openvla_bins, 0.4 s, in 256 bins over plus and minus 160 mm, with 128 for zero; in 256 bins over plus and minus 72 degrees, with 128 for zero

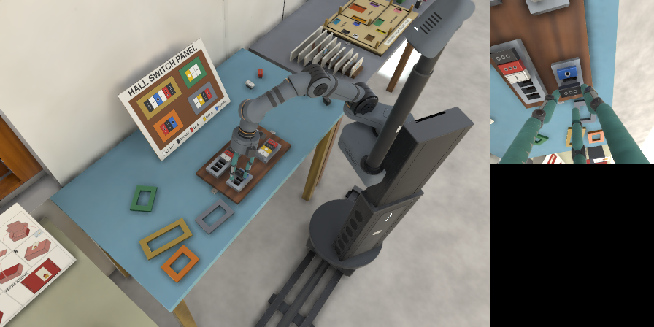R -32 37 1408, -18 73 66, 97 23 2, 51. Base. Camera 2219, 1 -57 -82

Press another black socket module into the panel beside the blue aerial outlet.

128 129 129 128 128 128 78 128 128 128
